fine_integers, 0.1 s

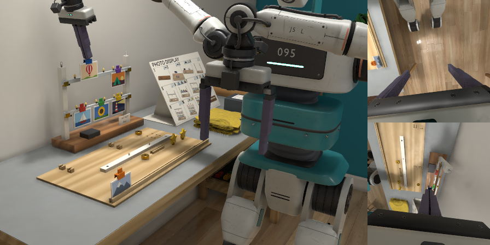R 165 -704 341, -30 1 -96, -1 -100 0, 2. L 440 -5 262, 0 0 -100, 0 100 0, 128. Base. Camera 1202 332 574, -81 -49 -31, -53 85 3
16506,-70386,34139,-31013,100,4687,185,44025,-490,26215,-9,31413,-6,12800,0,0,0

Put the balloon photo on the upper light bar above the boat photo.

16978,-72149,33205,-31018,84,4708,0,44036,-514,26205,-8,31417,-2,12800,11,0,0
